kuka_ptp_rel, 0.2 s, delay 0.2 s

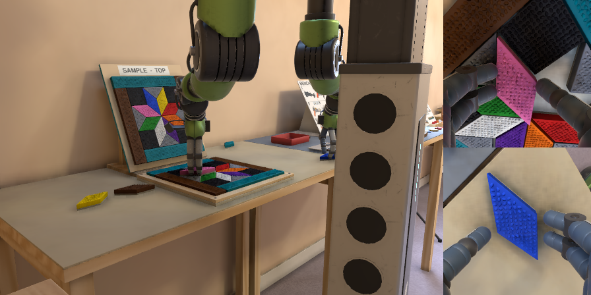R joints 87 -8 89 31 -52 128, 148 -592 19, 0 0 -100, -68 73 0, 52, tips 0 -35 145, 12 34 147, -12 34 147. L joints -45 1 82 11 -45 162, 390 -109 37, 0 0 -100, 54 -84 0, 37, tips 0 27 145, 12 -27 146, -12 -27 146. Torso joints 816. Base. Camera -226 751 303, 51 -84 -20, -85 -52 0

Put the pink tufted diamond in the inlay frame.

R: GRIP(51.6)
L: GRIP(22.3)
